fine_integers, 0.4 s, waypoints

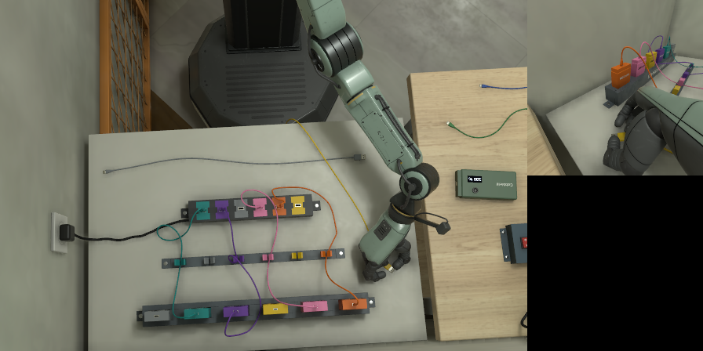R 786 254 853, 52 26 -82, 43 -90 -1, 9, tips 22 36 128, 23 77 131, 8 52 89, -14 48 79. Base. Camera 818 -55 2269, -20 1 -98, 5 100 0
78635,25426,85256,-27944,-6257,-8866,937,2181,3592,12842,2333,7660,13108,820,5217,8859,-1376,4850,7895,0,0,0

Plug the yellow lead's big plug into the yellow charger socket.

78555,25445,85512,-27936,-6286,-8877,960,2171,3619,12828,2378,7708,13124,820,5217,8959,-1375,4843,7984,25,0,0
